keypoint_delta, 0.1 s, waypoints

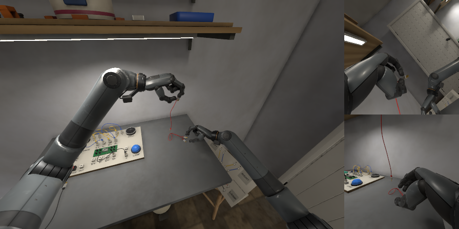R 107 520 482, -72 69 6, -35 -43 84, 28, tips 17 25 123, 26 69 124, 6 69 125, -13 40 66. L 26 211 405, 65 75 13, -74 66 -12, 1, tips 17 -33 108, 25 -55 109, 6 -45 65, -13 -42 58. Base. Head 0 36. Camera 1469, 0 59 81, 100 0 0

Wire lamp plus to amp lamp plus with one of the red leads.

R497504501498500497495495503t500500500i500500500r500500500 L498495503506494502499499501t501497498i500504498m500501501r500500500 B500500501 E502502
